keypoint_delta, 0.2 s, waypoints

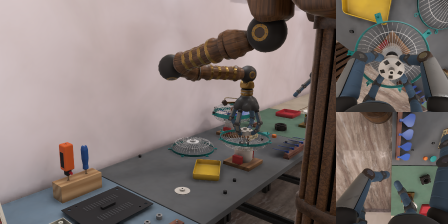R 869 359 1820, 0 100 0, -6 0 100, 24, tips 0 -22 179, 146 0 157, 0 22 179, -146 0 157. L 386 475 1560, 0 100 0, -75 1 66, 66, tips 0 42 178, 44 0 178, 0 -44 178, -43 1 178. Base. Camera 653, 0 24 97, 100 0 0

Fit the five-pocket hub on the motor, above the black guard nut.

R500500500500501505500501496t500501500i499500500m500500500r499500500 L500530500510499490490499511t500483493i475500490m500525490r525499490 B500499500
